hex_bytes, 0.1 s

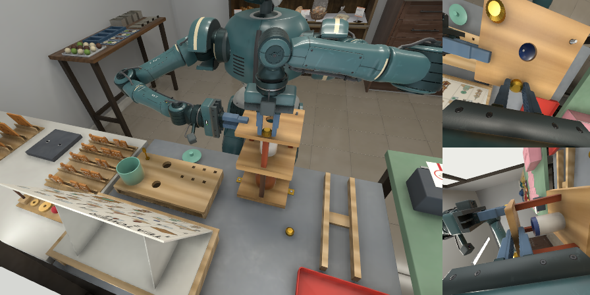R 36 401 512, 94 0 -33, 0 100 0, 12. L 91 381 452, 0 100 0, 97 0 -26, 25. Base. Camera 1418, -5 69 72, 100 7 0

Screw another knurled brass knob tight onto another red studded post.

800800800800800800FF580080080080080082FDFA800800800
